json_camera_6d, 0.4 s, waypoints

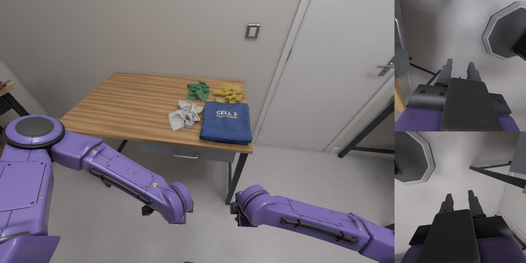R 150 287 573, 0 51 86, 4 -86 51, 38. L -58 283 579, 1 52 86, -3 86 -52, 38. Base. Head 8 45. Camera 1497, 0 -71 -71
{"right": {"position": [0.150, 0.287, 0.573], "rotation": [-0.999, -0.031, 0.023, 0.038, -0.859, 0.511], "gripper": 0.038}, "left": {"position": [-0.058, 0.283, 0.579], "rotation": [1.000, 0.020, -0.023, -0.029, 0.855, -0.517], "gripper": 0.038}, "base": [0.000, 0.000, 0.000], "head": [0.138, 0.786]}

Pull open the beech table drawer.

{"right": {"position": [0.150, 0.287, 0.573], "rotation": [-0.999, -0.031, 0.023, 0.038, -0.859, 0.511], "gripper": 0.038}, "left": {"position": [-0.069, 0.198, 0.689], "rotation": [0.996, 0.051, -0.075, -0.073, 0.942, -0.329], "gripper": 0.038}, "base": [0.000, 0.000, 0.000], "head": [0.137, 0.786]}
